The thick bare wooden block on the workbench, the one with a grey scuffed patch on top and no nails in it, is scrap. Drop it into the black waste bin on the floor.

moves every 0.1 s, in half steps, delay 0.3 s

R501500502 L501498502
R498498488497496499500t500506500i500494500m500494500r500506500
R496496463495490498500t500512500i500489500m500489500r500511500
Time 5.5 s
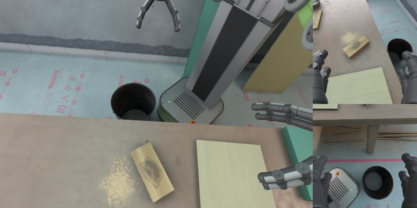C560 R510601387499576435400500501126t518426647i518574647m482574647r482426647e575589449 L559577269427567514526508596126t518574647i518426647m482426647r482574647e614558333

R491494434492484498500t500511500i500489500m500489500r500511500
R488492411488482500500t500509499i500491499m500491499r500509499
R486490396488480500500t500500501i500496501m500496501r500504501
R487490393488480500500t500509502i500482502m500482502r500518502
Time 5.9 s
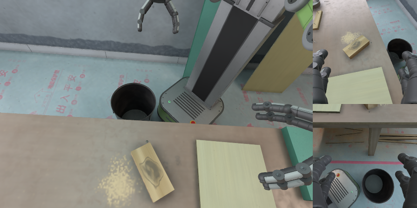C560 R509601379504574433400501495110t518437647i518563647m482563647r482437647e568591449 L559577269427567514526508596126t518574647i518426647m482426647r482574647e614558333

R489488392490482499500t500498500i500499500m500499500r500501500
R490486394491484500500t500501499 L502498504
R491484393491484500500t500504499i500496499m500496499r500504499
R491484393494486501500t500501499i500503499m500503499r500497499
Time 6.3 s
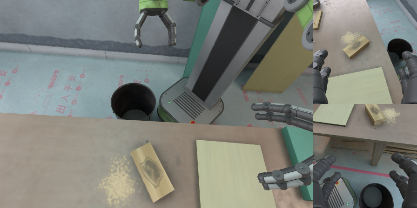C560 R506599356515569430402501481092t518443648i518551648m482551648r482449648e551593441 L559577268427567514526508596126t518574647i518426647m482426647r482574647e614558333

R494484394494486501500
R494484394494486501500
R491482393496488500500
R491482393497490499500
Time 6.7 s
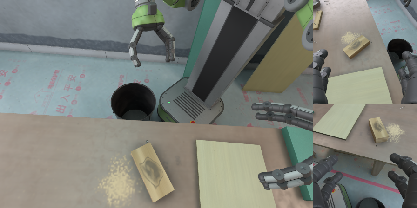C560 R505596333523567429405500469097t518443647i518555647m482555647r482445647e537591427 L559577269427567514526508596126t518574647i518426647m482426647r482574647e614558333

R494482394497490499500i500501500m500501500r500499500
R494480394498490501500
R495478395498490501500
R497478395498490501500
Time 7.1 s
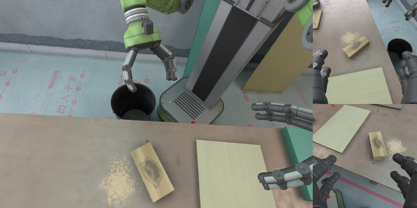C560 R504593310530565430408501461100t518442646i518558647m482558647r482442647e527584410 L559577268427567514526508596126t518574647i518426647m482426647r482574647e614558333

R496480402501494502500
R495480416501496502500
R497484436
R497488454499500503500
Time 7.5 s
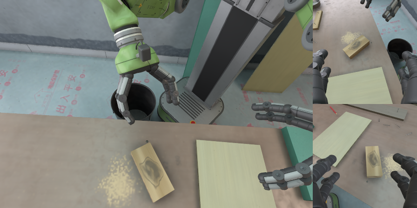C560 R503589287535566433411501454100t518442646i518558647m482558647r482442647e520572392 L559577268427567514526508596126t518574647i518426647m482426647r482574647e614558333

R500492475499500503500
R498494492
hold
hold
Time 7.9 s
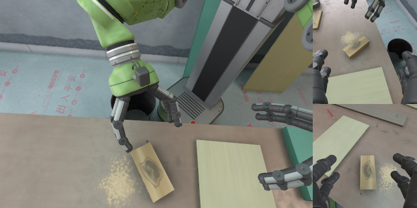C560 R503587276536566434412500453100t518442646i518558647m482558647r482442647e518563383 L559577268427567514526508596126t518574647i518426647m482426647r482574647e614558333

hold
hold
R500498504
R501496506
hold
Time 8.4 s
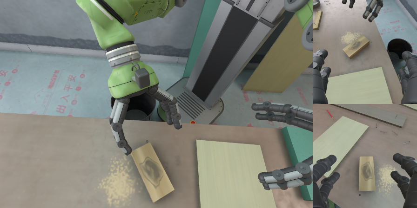C560 R503587275535566434412500453100t518442646i518558647m482558647r482442647e518563383 L559577268427567514526508596126t518574647i518426647m482426647r482574647e614558333

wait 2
R500500504 L499500503
R500508504e498512496 L499506503e499508498
R499518503e495524496 L500518504e499522498
R499532503e498534496 L500532504e499536498
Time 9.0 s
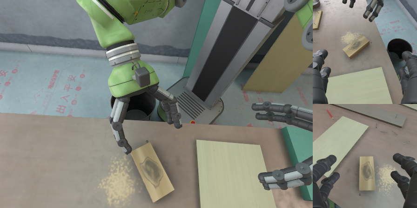C560 R503586276535566434412500453100t518442646i518558647m482558647r482442647e518563383 L559577268427567514526508596126t518574647i518426647m482426647r482574647e614558333

R499542503e498542496 L499542503e498546496
R500554504e499550498 L499552503e499552498
R502560504e500552500 L500560504e500556500
R501552502e499548498 L502554504e499552498
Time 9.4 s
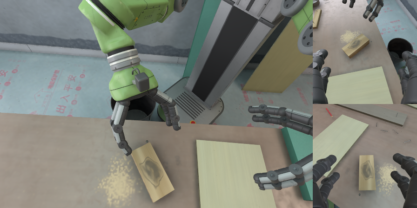C560 R503592276535566434412500453100t518442646i518558647m482558647r482442647e518571383 L559583269427567514526508596126t518574647i518426647m482426647r482574647e614565333

R499544503e498544496 L502546504e499548498
R500542504e497544499 L499544503e498546496
R500542504e499542498 L499542503e498544496
R501540502e498540496 L499540503e498542496
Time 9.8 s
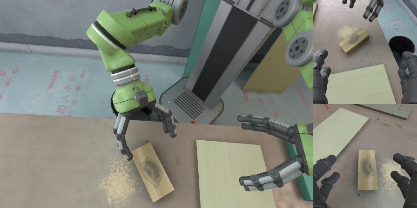C560 R503604276535566434412500453100t518442646i518558647m482558647r482442647e518582383 L559595268427567514526508596126t518574647i518426647m482426647r482574647e614576333

R499540503e498540496 L502540504e499544498
R500542504e499542498 L500540504e499544498
R500538504e499540498 L499538503e498542496
R502530504e498536496 L499530503e498538496
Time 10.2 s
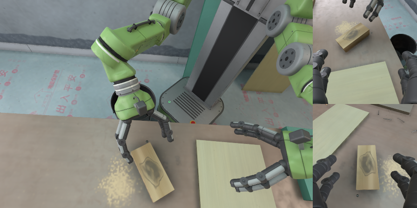C560 R503614276535566434412500453100t518442646i518558647m482558647r482442647e518591383 L559604269427567514526508596126t518574647i518426647m482426647r482574647e614586333

R501516502e497524495 L502516504e500524496
hold
hold
hold
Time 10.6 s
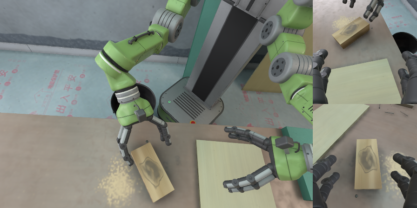C560 R503621276535566434412500453100t518442646i518558647m482558647r482442647e518599383 L559612269427567514526508596126t518574647i518426647m482426647r482574647e614593333

L499500503
hold
R501510497
R506528485
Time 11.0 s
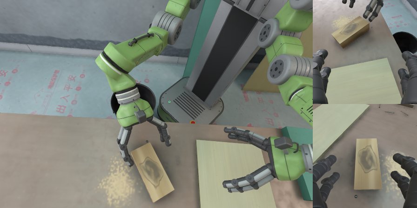C560 R503621276535566434412500453100t518442646i518558647m482558647r482442647e518599383 L559612269427567514526508596126t518574647i518426647m482426647r482574647e614593333

R511546474
R513560465
R513562465
R511556474
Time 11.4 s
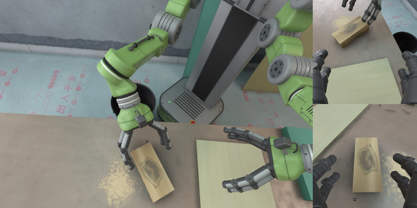C560 R504627272536566434412500453100t518442646i518558647m482558647r482442647e518598381 L559612269427567514526508596126t518574647i518426647m482426647r482574647e614593333

R509546484
R509532491
R505520497
R503508501
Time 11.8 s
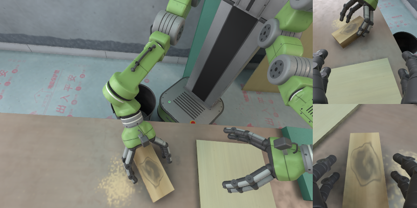C560 R506639266536566434412500452100t518442646i518558647m482558647r482442647e518594377 L559612268427567514526508596126t518574647i518426647m482426647r482574647e614593333

hold
hold
Rt500503500i500498500m500498500r500503500
Rt500508500i500493500m500493500r500508500
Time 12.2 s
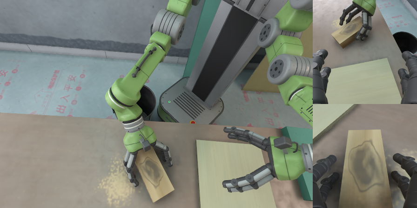C560 R507641265536566434412500453100t518442646i518558647m482558647r482442646e519593376 L559612269427567514526508596126t518574647i518426647m482426647r482574647e614593333

Rt500512500i500488500m500488500r500513500
Ri500488500m500488500r500513501
Rt500506500i500488500m500487500r500514501
Rt500503500i500488500m500488500r500513500
R498506505500500500500t500503500i500489500m500488500r500512500
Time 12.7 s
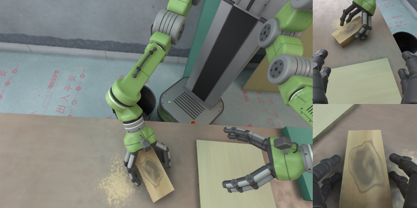C560 R507641265535566434412500453078t518453646i518547647m482550646r482448646e519593376 L559612269427567514526508596126t518574647i518426647m482426647r482574647e614593333

Rt500505500i500502500m500490500r500512500
Rt500495500m500495500r500501500
Rt500502500i500494499m500496500r500505500
Rt500514499i500478496m500480497r500520498
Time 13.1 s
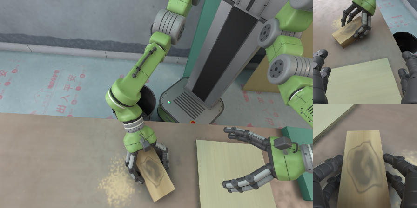C560 R507641265536566434412500453068t518456647i518540647m482540646r482456646e518593376 L559612269427567514526508596126t518574647i518426647m482426647r482574647e614593333

Rt500525496i500465491m500467492r500534493
R501504506t500528494i500461488m500462488r500541489
R500490504i500462488
R501470506
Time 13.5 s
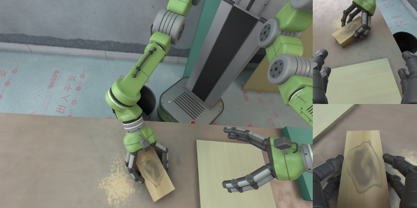C560 R507641265536566434412500453064t518458647i518538646m482538646r482457646e518593376 L559612269427567514526508596126t518574647i518426647m482426647r482574647e614593333

R499440510
R498424517
R496428525
R496444530
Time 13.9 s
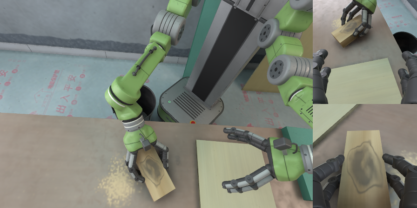C560 R507636265535566434412500453064t518458646i518538646m482538646r482458646e519595377 L559612268427567514526508596126t518574647i518426647m482426647r482574647e614593333

R497468520
hold
hold
hold
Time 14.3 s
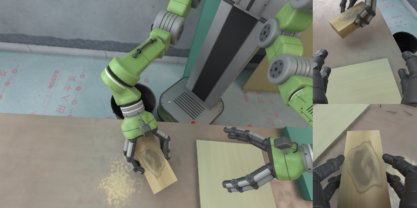C560 R506625270535566434412500453064t518458646i518538646m482538646r482458646e519596380 L559612269427567514526508596126t518574647i518426647m482426647r482574647e614593333

R500496504
hold
R500494504
R500494504
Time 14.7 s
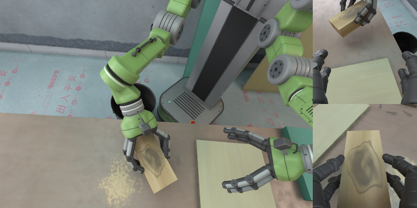C560 R506625270535566434412500453064t518458646i518538646m482538646r482458646e519596379 L559612268427567514526508596126t518574647i518426647m482426647r482574647e614593333

hold
hold
hold
R495496528500498500500
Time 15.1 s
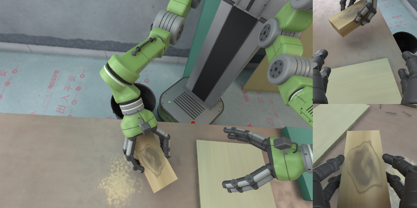C560 R506624270535566434412500453064t518458646i518538646m482538646r482458646e519596379 L559612268427567514526508596126t518574647i518426647m482426647r482574647e614593333

R490496556498496501500
R482496583496496505500
R476494602494498506500
R475496612492500507500
R478498613493500508500
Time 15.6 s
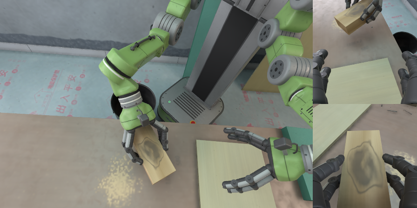C560 R504624279536566434413498451064t518458646i518538646m482538646r482458646e519603386 L559612268427567514526508596126t518574647i518426647m482426647r482574647e614593333

R479500612491502509500
R481502611491504509500e521552575 Le499498498
R482508613494506510500
R481512611496508509500
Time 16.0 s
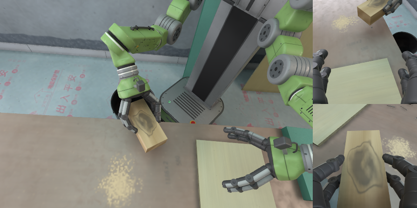C560 R499623302531564429413489453064t518458646i518538646m482538646r482458646e522615403 L559612269427567514526508596126t518574647i518426647m482426647r482574647e614593333

R483520610498508508500
R482528608498508508500
R482538604498510505500
R481548597502510504500
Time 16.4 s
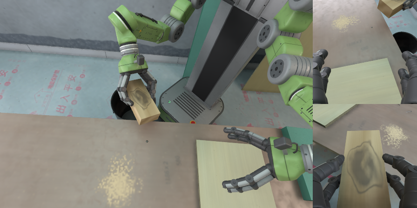C560 R494626325522563425411481458064t518458646i518538646m482538646r482458646e529624420 L559612269427567514526508596126t518574647i518426647m482426647r482574647e614593333

R479560591505510502500
R478570585504510500500
R479578578505512497500
R480584572506512494500
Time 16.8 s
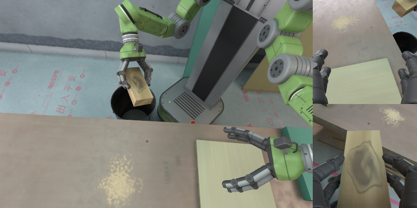C560 R490636346514564424409479465064t518458646i518538646m482538646r482458646e538629433 L559612269427567514526508596126t518574647i518426647m482426647r482574647e614593333

R484588566505512493500
R486590562505512493500
R489592559503514494500
R491594555503514494500
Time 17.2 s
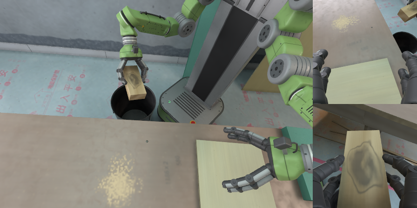C560 R485654361510565425405483472064t518458646i518538646m482538646r482458646e547631439 L559612269427567514526508596126t518574647i518426647m482426647r482574647e614593333

R494596551502516492500
R493596550502516492500
R495598549503518494500
R497598545502520495500
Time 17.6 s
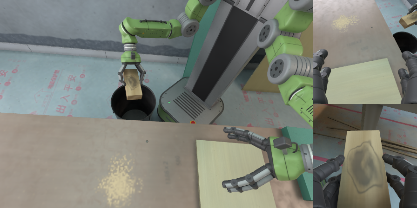C560 R483674372507566425402489481064t518458646i518538646m482538646r482458646e552633442 L559612269427567514526508596126t518574647i518426647m482426647r482574647e614593333

R499600544502522495500
R497600545503522496500
R496600543503522496500
R498600542503524496500
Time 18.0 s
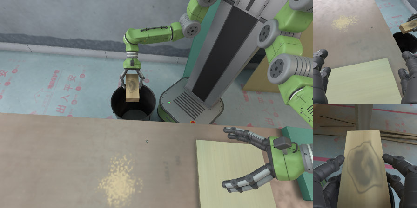C560 R482696382500567425400494495064t518458646i518538646m482538646r482458646e555634442 L559612269427567514526508596126t518574647i518426647m482426647r482574647e614593333

R496600543504526498500
R495598541504526498500
R496588539503524496500
R499578535503522496500
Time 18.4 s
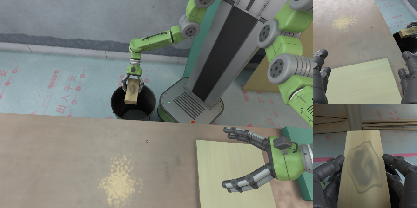C560 R481717390489568427401497512064t518458646i518538646m482538646r482458646e553635441 L559612269427567514526508596126t518574647i518426647m482426647r482574647e614593333

R500562530503520496500e462494501
R501546522503516496500e464494501
R499524514
hold
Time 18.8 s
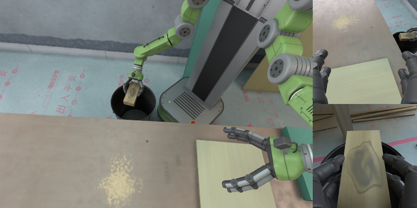C560 R480735398480569430404500528064t518458646i518538646m482538646r482458646e545635441 L559612269427567514526508596126t518574647i518426647m482426647r482574647e614593333

hold
hold
hold
hold
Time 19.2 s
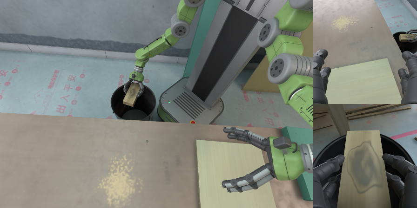C560 R480738399478569431405500531064t518458646i518538646m482538646r482458646e542635441 L559612269427567514526508596126t518574647i518426647m482426647r482574647e614593333

R501500497
R501502497
hold
hold
R500494500t500524495i500465490m500466490r500535491
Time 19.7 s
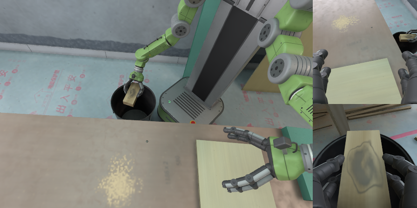C560 R480738399478569431405500531064t518458646i518538646m482538646r482458646e542635441 L559612269427567514526508596126t518574647i518426647m482426647r482574647e614592333

Rt500511499i500484498m500484498r500517498
R501492502t500499500i500500501m500500501r500500501
R501492502i500501500m500501500r500499500
R501492502t500498500i500501500m500501500r500499500
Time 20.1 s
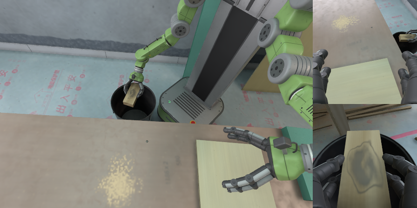C560 R480738399478569431405500531064t518458646i518538646m482538646r482458646e543635441 L559612269427567514526508596126t518574647i518426647m482426647r482574647e614592333

R500492500t500498500i500501500m500501500r500499500
R501494502t500496500i500503500m500503500r500497500
R501490502t500492500i500511500m500511500r500491500
R501474502t500487500i500516500m500516500r500487500
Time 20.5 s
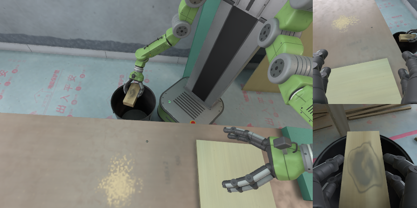C560 R480737399478569432405500531068t518456646i518540647m482540647r482456647e544635441 L559612269427567514526508596126t518574647i518426647m482426647r482574647e614592333

R503452505t500486500i500519499m500518499r500484499
R508424518t500483500i500519499m500518499r500483499
R513408532t500485500i500518500m500518500r500483500
R513412541i500512500
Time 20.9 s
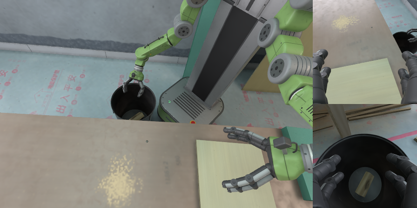C560 R480733399478570432405500531093t518444647i518553647m482553647r482445647e550635441 L559612269427567514526508596126t518574647i518426647m482426647r482574647e614593333

R513428541t500496500m500506500
R510448535t500498500
R509464529t500499500
R505480518
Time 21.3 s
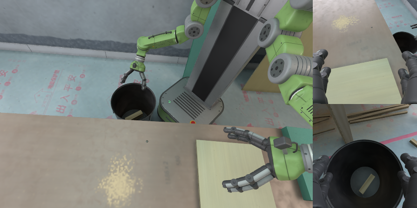C560 R482715406478570432405500531126t518427647i518574647m482574647r482426647e563633439 L559612269427567514526508596126t518574647i518426647m482426647r482574647e614593333

hold
R501498502
hold
hold
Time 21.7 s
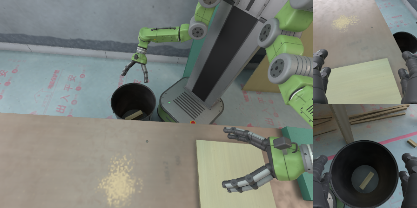C560 R484708411478570432405500531126t518426647i518574647m482574647r482426647e565632438 L559612269427567514526508596126t518574647i518426647m482426647r482574647e614593333

hold
hold
hold
hold
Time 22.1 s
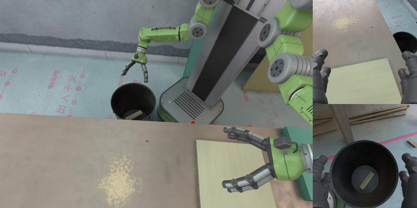C560 R484708411478569431405500531126t518426647i518574647m482574647r482426647e565632438 L559612269427567514526508596126t518574647i518426647m482426647r482574647e614593333

hold
hold
hold
hold
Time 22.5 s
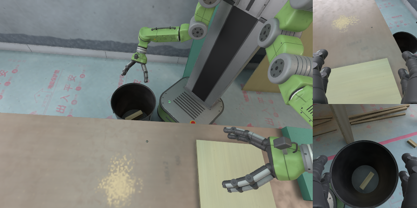C560 R484708411478569431405500531126t518426647i518574647m482574647r482426647e565632438 L559612269427567514526508596126t518574647i518426647m482426647r482574647e614593333

done
